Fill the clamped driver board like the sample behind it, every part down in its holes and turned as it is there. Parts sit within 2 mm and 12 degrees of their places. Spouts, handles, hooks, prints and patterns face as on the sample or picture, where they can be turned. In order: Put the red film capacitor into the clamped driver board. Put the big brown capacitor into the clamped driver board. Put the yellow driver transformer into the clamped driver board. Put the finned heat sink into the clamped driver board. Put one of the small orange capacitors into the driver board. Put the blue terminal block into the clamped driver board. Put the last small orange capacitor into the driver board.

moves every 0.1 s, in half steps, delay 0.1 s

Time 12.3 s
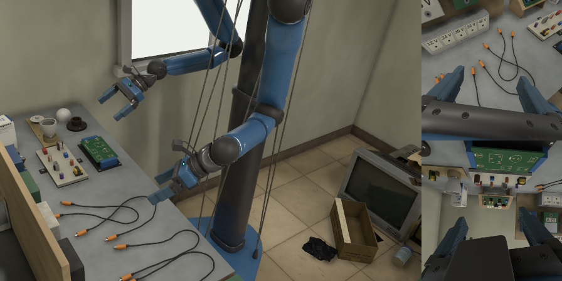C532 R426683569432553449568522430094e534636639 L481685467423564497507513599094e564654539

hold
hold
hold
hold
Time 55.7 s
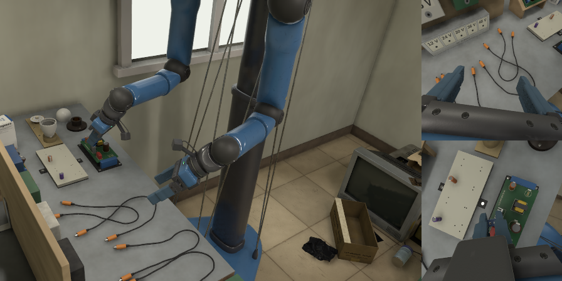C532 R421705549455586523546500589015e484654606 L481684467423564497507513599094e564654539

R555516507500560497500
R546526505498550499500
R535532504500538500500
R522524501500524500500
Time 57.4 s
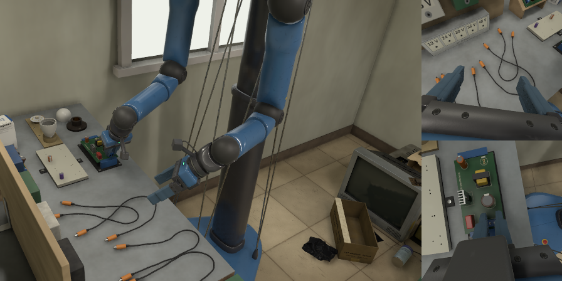C532 R433715550470587540579500561015e482653599 L481684467423564497507513599094e564654539

R500502500500500500510
R500502500500500500507
hold
hold
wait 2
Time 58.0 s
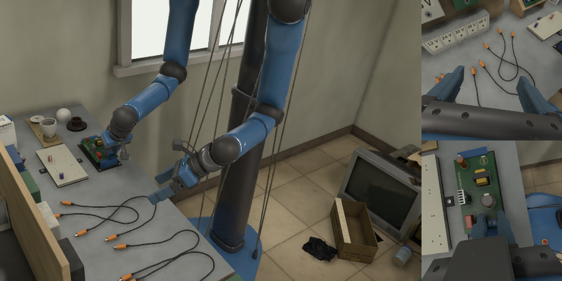C532 R433715550470587540579500561022e482653599 L481684467423564497507513599094e564654539

R500498500500500500505
R500492500
R500484500
R499474502
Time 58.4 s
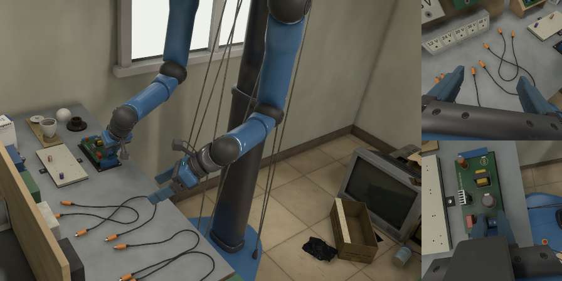C532 R432713550470587540579500561027e482654599 L481684467423564497507513599094e564654539

R494468501
R480474497
R460486490
R436494485
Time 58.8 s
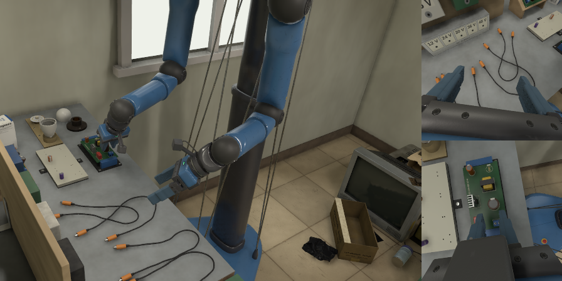C532 R429708549470587540579500561027e481653599 L481684467423564497507513599094e564654539

R416498482
R406500479
R401500478
R400498480
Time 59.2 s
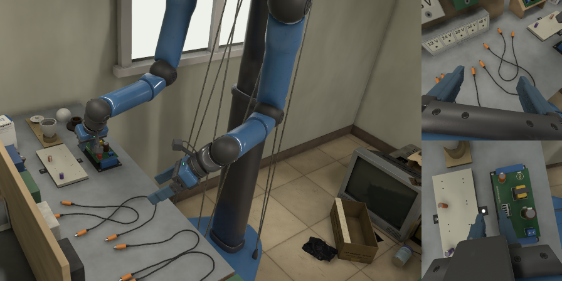C532 R411708545470587540580499561027e473651590 L481684467423564497507513599094e564654539

R401498478
R408502478
R419508481
R441520488
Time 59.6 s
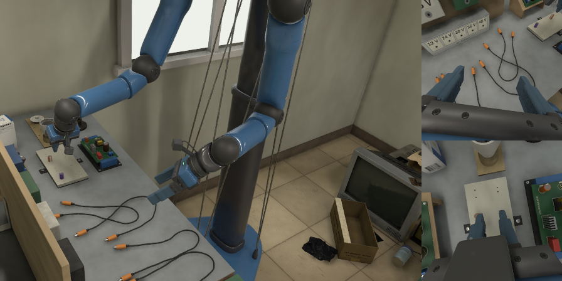C532 R387709540470587540580499560027e456641576 L481684467423564497507513599094e564654539

R464532491
R484538495
R497536498
R502526501
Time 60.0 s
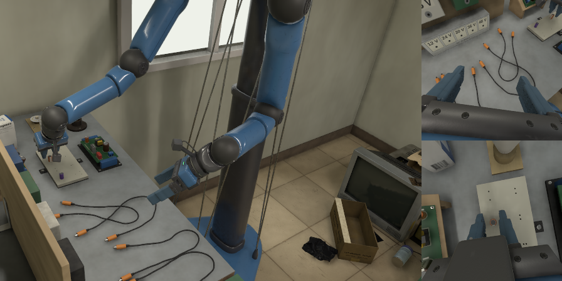C532 R382717539470587540580499561027e450636570 L481684467423564497507513599094e564654539

R500514500
hold
hold
hold
R503500500500500500482
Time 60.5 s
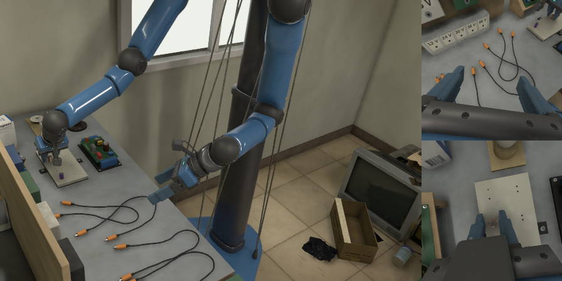C532 R382719539470587540579500561027e449635570 L481684467423564497507513599094e564654539

hold
hold
hold
hold
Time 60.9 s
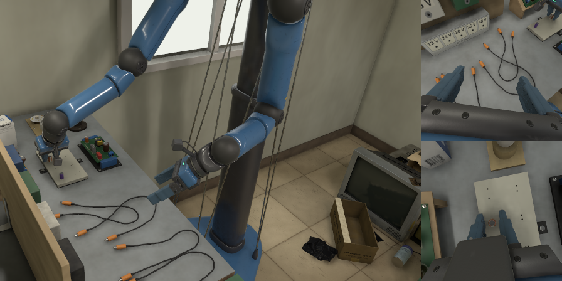C532 R382719539470587540579500561025e449635570 L481684467423564497507513599094e564654539

hold
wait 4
R499494502
R499484502500498500500
R502470504500492500500
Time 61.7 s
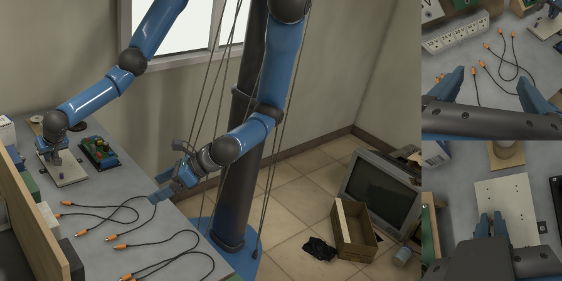C532 R382718539470587540579500561012e449635570 L481684467423564497507513599094e564654539

R504456505500482500500
R509452512500464500500
R514456518500450500500
R517470520500440500500
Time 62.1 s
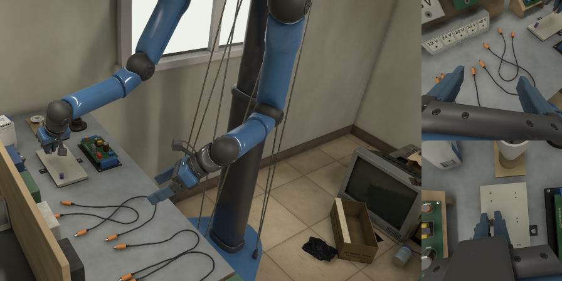C532 R384709541463587532565500576012e460646582 L481684467423564497507513599094e564654539

R517484520502434501500
R519496522502432501500
R520500520500432500500
R520500520500432500500
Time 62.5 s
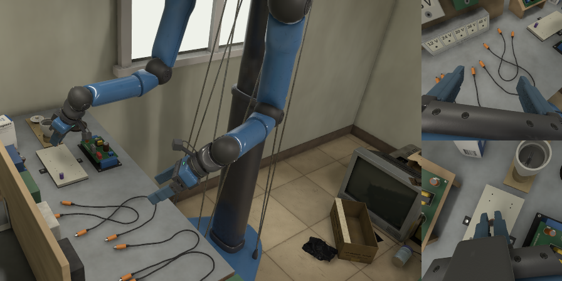C532 R388706545451587511521500598012e474653598 L481684467423564497507513599094e564654539

R522500521500432500500
R524500521500432500500
R526500519500432500500
R526500519499432502500
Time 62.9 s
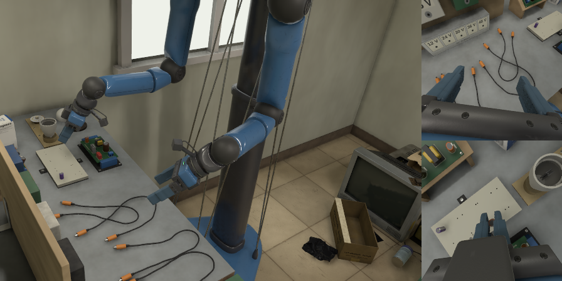C532 R393705550453587485470500595012e484654609 L481684467423564497507513599094e564654539

R527502521499430502500
R527500521502430501500
R529500522502432501500
R530502523500432500500
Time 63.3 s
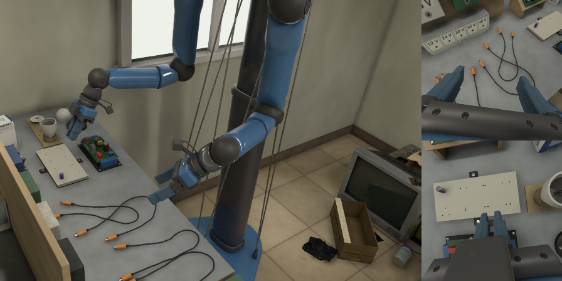C532 R399705554466586463426500567012e490654613 L481684467423564497507513599094e564654539

R530500523500432500500
R529498525500430500500
R531500526500430500500
R529502527503432500500
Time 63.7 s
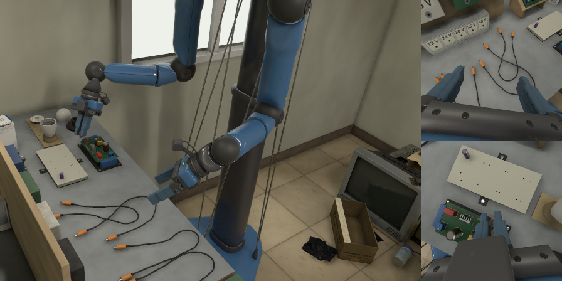C532 R406705560489586450402500521012e488654612 L481684467423564497507513599094e564654539

R531502529502432501500
R531504529500432500500
R530510530501434498500
R527520528501440498500
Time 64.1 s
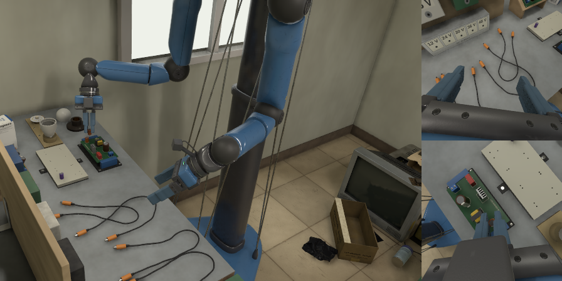C532 R413706566515586452405500470012e481654610 L481684467423564497507513599094e564654539

R522528524500450500500
R515524516500468500500
R507514508502482501500
R505506504502492501500
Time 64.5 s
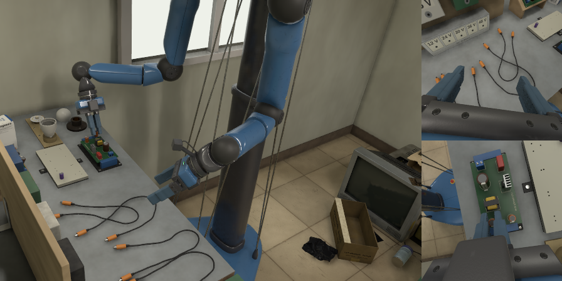C532 R417711571530586459419500441012e477654609 L481684467423564497507513599094e564654539

R502500501
hold
hold
R500504500
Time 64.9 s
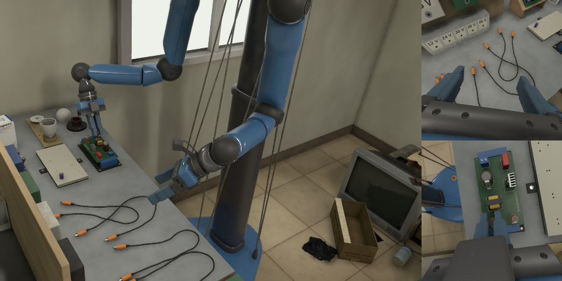C532 R417712571530587460421500439012e477654609 L481684467423564497507513599094e564654539

R498508499
R498510499
R500508500
R500508500
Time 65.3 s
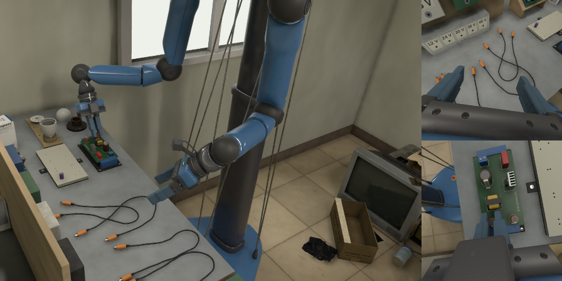C532 R417714571530587460421500439012e477654609 L481684467423564497507513599094e564654539

R500508500
hold
R500502500
hold
hold
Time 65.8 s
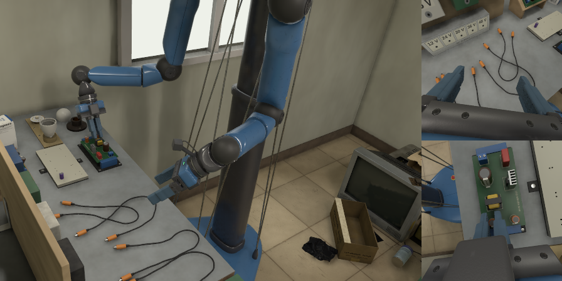C532 R417715571530587460420500439012e477654609 L481684467423564497507513599094e564654539

R500500500
hold
hold
hold
R500500500500500500507
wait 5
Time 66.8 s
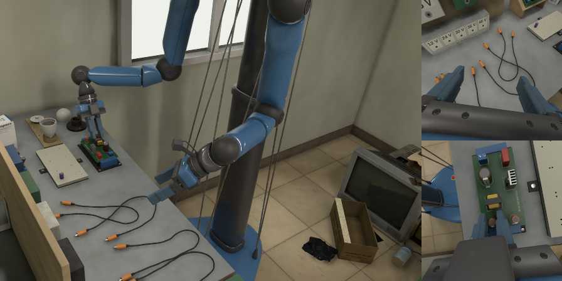C532 R417715571530587460420500439019e477654609 L481684467423564497507513599094e564654539

R500498500
R500496500
R500490500502500501500
R499482502505500504500
R499474502506500505500
R500468503508500506500
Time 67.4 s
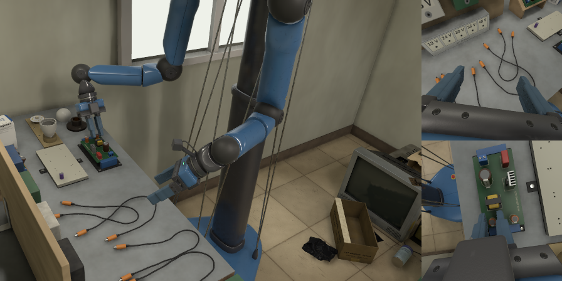C532 R416712571529588462420500439019e478654609 L481684467423564497507513599094e564654539

R500464503508500506500
R499464502508500506500
R499466502508500506540
R499470502506500505540
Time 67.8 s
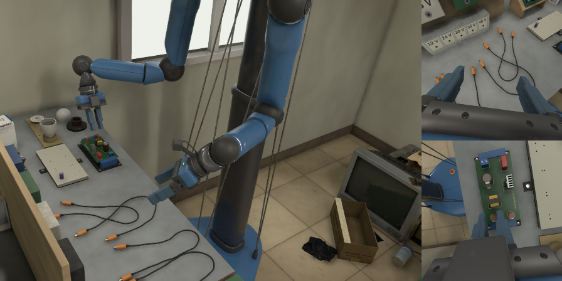C532 R416704571524592468420500440019e480654609 L481684467423564497507513599094e564654539

R499476502505500504540
R500484500503500502540
R500492500502500501540
R500498500500500500540
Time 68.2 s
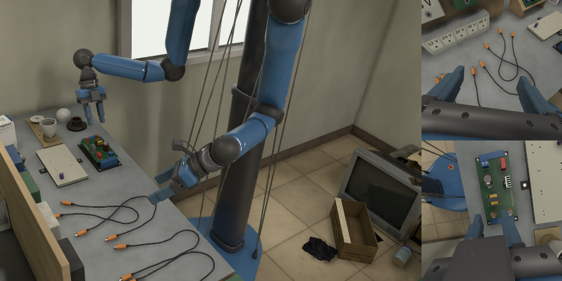C532 R416700572522593471420500440042e480654609 L481684467423564497507513599094e564654539

R500500500500500500538
hold
hold
hold
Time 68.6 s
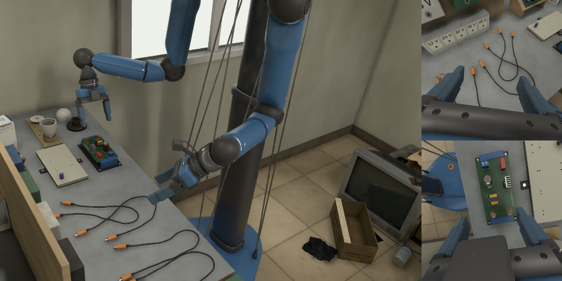C532 R416699572522593471420500440094e480654609 L481684467423564497507513599094e564654539

hold
hold
hold
hold
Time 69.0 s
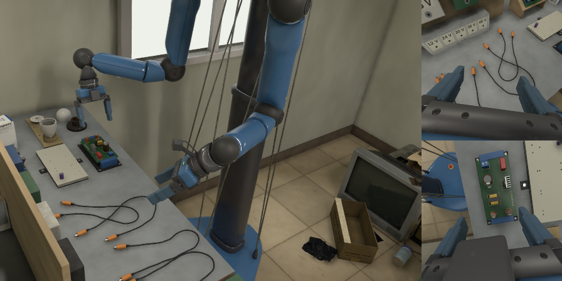C532 R416699572522593471420500440094e480654609 L481684467423564497507513599094e564654539

hold
hold
hold
hold
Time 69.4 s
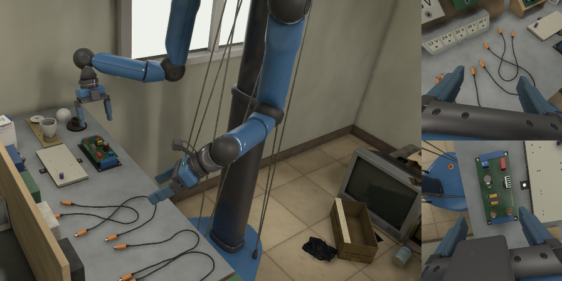C532 R416699572522593471420500440094e480654609 L481684467423564497507513599094e564654539

done
